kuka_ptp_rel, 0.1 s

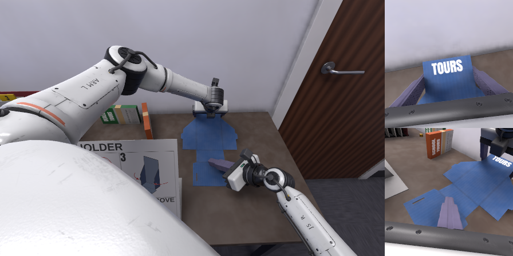R joints 43 -2 -67 59 -100 38 -53, 471 236 778, 9 83 -56, 99 -11 0, 0. L joints 84 35 -120 63 -123 51 93, 669 405 796, 46 38 -80, 63 -77 0, 111. Torso joints 371. Base. Head 40 45. Camera 131 52 1343, 54 45 -71, 64 -77 0

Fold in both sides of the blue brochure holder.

L: PTP_REL {A1 0.19, A2 0.15, A3 0.01, A4 0.30, A5 -0.01, A6 0.16, A7 0.01}
L: GRIP(109.6)
